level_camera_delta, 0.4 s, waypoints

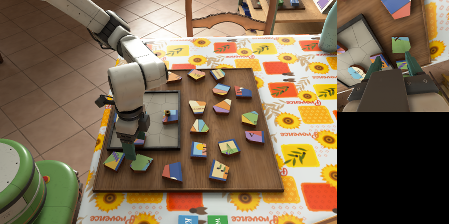R -123 698 629, 0 100 0, -27 0 -96, 67. Base. Camera 759, -3 68 74, 100 4 0

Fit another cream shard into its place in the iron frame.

R511509466500517499500 B500500500
